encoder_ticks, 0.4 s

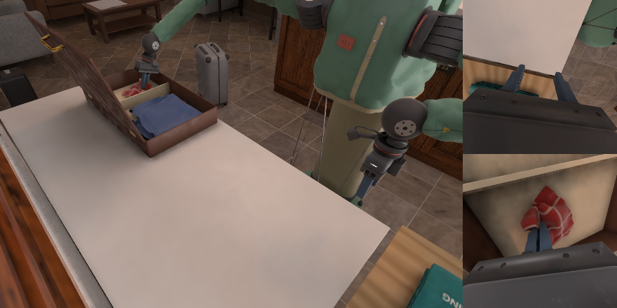R joints 58 98 -84 98 91 -41 -92, 574 -825 42, 38 0 -93, 93 3 38, 3. L joints 113 67 -120 136 85 -75 -23, 550 295 190, 7 0 -100, -100 1 -7, 59. Torso joints 685. Base. Camera 1146 394 736, -52 -53 -67, -72 69 1
2707,3162,1094,3158,3084,1577,1003,3,3331,2812,678,3591,3019,1190,1784,59,685,0,0,2048

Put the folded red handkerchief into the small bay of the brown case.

2706,3160,1095,3158,3078,1573,1009,18,3331,2812,678,3591,3019,1190,1784,59,685,0,0,2048
